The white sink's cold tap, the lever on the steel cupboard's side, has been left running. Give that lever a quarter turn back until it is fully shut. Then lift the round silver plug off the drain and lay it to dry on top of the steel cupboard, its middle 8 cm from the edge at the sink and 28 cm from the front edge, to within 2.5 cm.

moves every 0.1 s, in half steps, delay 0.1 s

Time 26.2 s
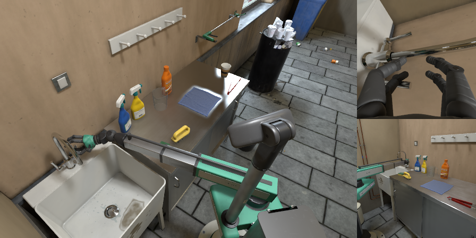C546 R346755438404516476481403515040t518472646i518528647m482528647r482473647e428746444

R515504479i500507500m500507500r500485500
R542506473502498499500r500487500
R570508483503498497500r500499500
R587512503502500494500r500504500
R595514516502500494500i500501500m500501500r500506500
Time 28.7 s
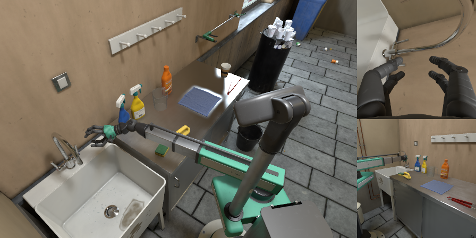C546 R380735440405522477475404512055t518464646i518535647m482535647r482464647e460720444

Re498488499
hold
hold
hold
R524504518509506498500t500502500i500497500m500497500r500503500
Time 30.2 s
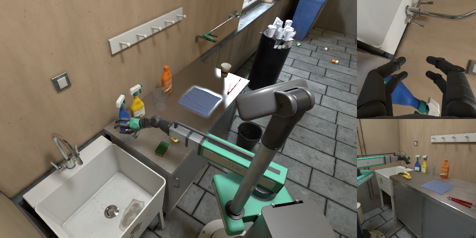C546 R420741468408536517461411477043t518470647i518529646m482529646r482471647e499719444

R583512558520518487500
R582510562519516487500
R579510563519516487500
R579508565517518486500
R579508565516518488500
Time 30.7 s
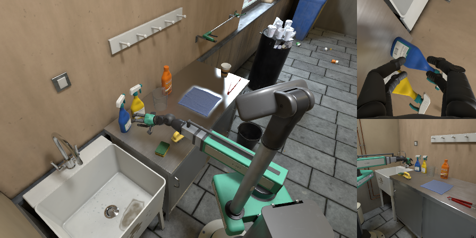C546 R443744486417541538447422468044t518470647i518530646m482530646r482470647e515719448

R578506567514516488500
R576508568514518488500
R576506568514518488500
R576506567512518487500
R576504568510518486500
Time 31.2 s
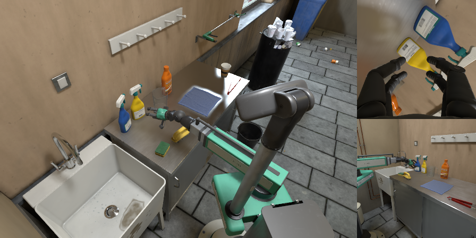C546 R465746505429543556433433467044t518470647i518530646m482530646r482470647e527719454

R576504568510518486500
R576502568510518486500
R576502568508518486500
R576502568508518486500
R578502567508520486500
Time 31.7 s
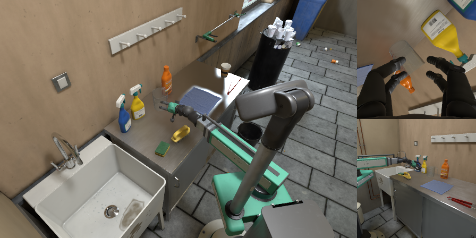C546 R486747525445545571421445474044t518470647i518530646m482530646r482470647e537719463

R579502565508520486500
R576502567508518486500
R579502565506518487500
R581504564504520487500
R582504560505520485500
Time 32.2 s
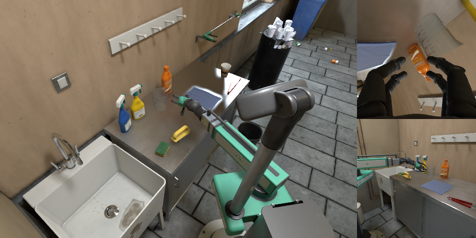C546 R509747543464546581411458485044t518470647i518530646m482530646r482470647e545719474

R582504560503518484500
R583506558502518486500
R583506556500518485500
R586508555500518487500
R588508555498518487500
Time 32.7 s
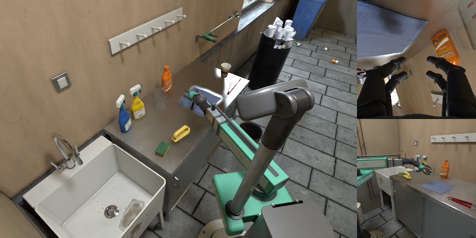C546 R533749560485549586404471500044t518470647i518530646m482530646r482470647e554719486

R586510553496518486500
R586510553493518488500
R587512551493516489500
R587512551491516489500
R587514551488516490500
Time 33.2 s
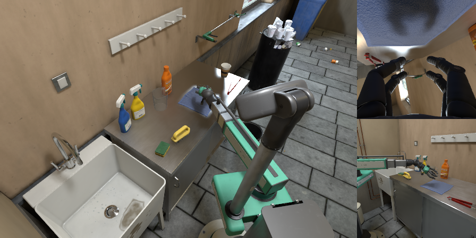C546 R558752575505553584403482516044t518470647i518530646m482530646r482470647e564719501

R587518551488516492500
R589520552487516494500
R587522551487514494500
R587522551485514495500
R587524551482514497500
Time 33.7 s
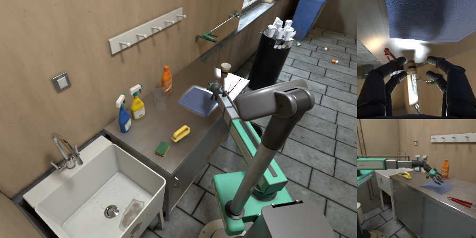C546 R583758589520563576405492531044t518470647i518530646m482530646r482470647e578719520

R586524553482514499500
R585526552483514501500
R581526551483514501500
R577524548483514501500
R565520540485510502500
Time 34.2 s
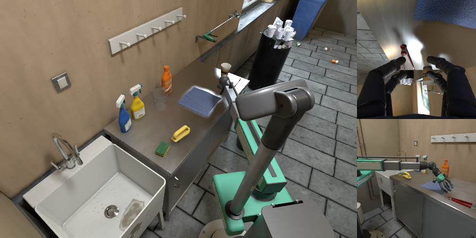C546 R607765603528574561410498544044t518470647i518530646m482530646r482470647e593719543

R549514531489508503500
R526506516493506502500
hold
R500500500
R500500500
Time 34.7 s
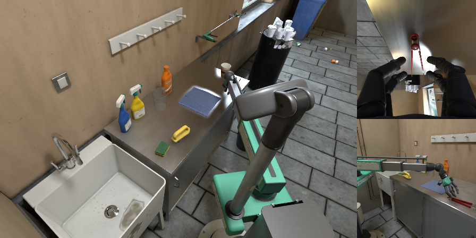C546 R616767608530579553413500549044t518470647i518530646m482530646r482470647e598719550

R500502500500500500500t500501500r500501500
R500512500493498504500t500505499i500494499m500494499r500506499
R501524502483498509500t500502500i500498500m500498500r500502500
R501528504478500512500
R501526502478500512500
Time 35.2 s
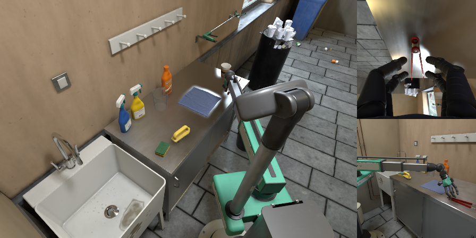C546 R616771608526584547413500548038t518473647i518527646m482527646r482473646e601719556

R501522502480500513500t500499500
R501522502478500512500
R501518502478500512500
R501516502480500511500
R500508500488500507500
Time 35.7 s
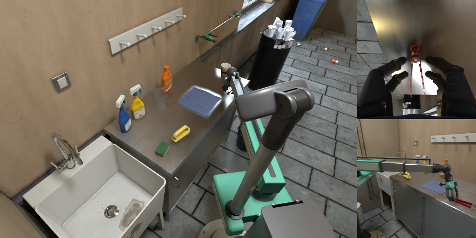C546 R616777608516595528413500549040t518472647i518527646m482527646r482473647e607719567

R500504500
hold
Ri500501501
Rt500504500i500497501m500496500r500504500
Ri500496501r500505500
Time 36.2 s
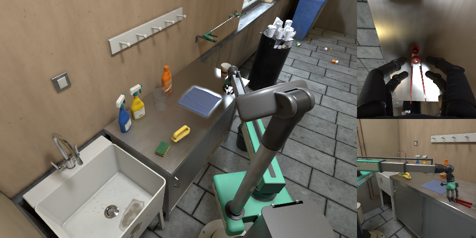C546 R616778608514596524413500549040t518472646i518528646m482527646r482473647e607719568

Rt500505500m500495500r500505500
Rt500505500m500495500r500505500
Ri500495500m500495500r500505500
Rt500505500m500495500r500505500
Ri500500501m500501500r500501500
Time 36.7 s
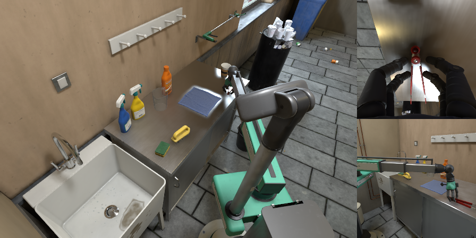C546 R616778608513596524413500549035t518476647i518527646m482521647r482480647e607719568

Rt501505500
Rt501505500r500499500
Rt501505500m500499500
Rt500506500m500499500
R497502503
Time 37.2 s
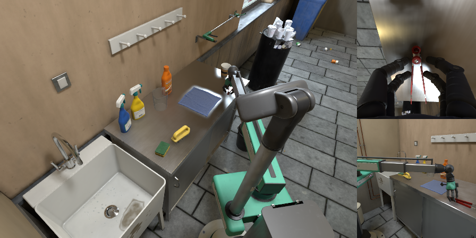C546 R616778608514596524413500549033t518479647i518528646m482522647r482479647e608719568

Rt500506500
Rt501506500
Rt501506500
Rt501506500
Rt501507499
